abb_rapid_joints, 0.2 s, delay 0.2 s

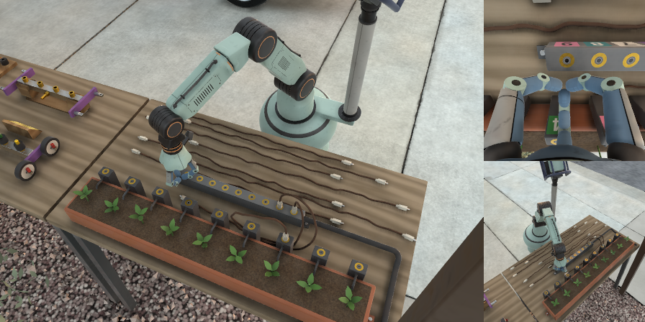R joints 21 21 81 4 67 -83, 500 -185 911, 0 0 -100, 49 87 0, 7, tips 0 -12 133, 10 6 133, -10 6 133. Torso joints 123. Base. Camera 1095 350 1908, -57 -30 -77, -43 90 -3
MoveAbsJ [20.9,21.3,80.6,4.4,67.0,-82.9], vmax, fine, tool0;
g_MoveTo 7.1;
Set_thumb [0.0,-12.3,132.6];
Set_index [9.5,5.6,132.7];
Set_middle [-9.8,5.6,132.7];
Set_torso [122.9];
Set_base [0.0,0.0,0.0];

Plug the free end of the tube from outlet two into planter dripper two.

MoveAbsJ [20.4,21.4,80.5,4.2,67.0,-82.3], vmax, fine, tool0;
g_MoveTo 19.7;
Set_thumb [0.0,-20.8,132.9];
Set_index [18.2,10.8,132.7];
Set_middle [-18.6,10.9,132.7];
